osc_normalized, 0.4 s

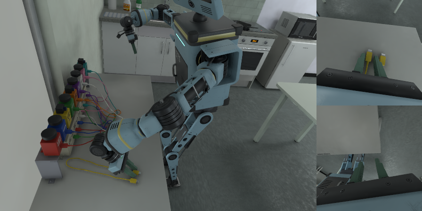R 311 -399 206, -32 28 -90, -6 -96 -28, 34. L 380 470 16, -66 17 -73, 25 97 0, 25. Base. Camera 456 965 798, -22 -76 -62, -98 17 13

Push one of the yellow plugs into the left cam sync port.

[0.000, 0.000, 0.000, 0.000, 0.000, 0.000, 0.38, 0.000, 0.000, 0.041, 0.002, 0.002, 0.003, 1.00, 0.000, 0.000, 0.000]
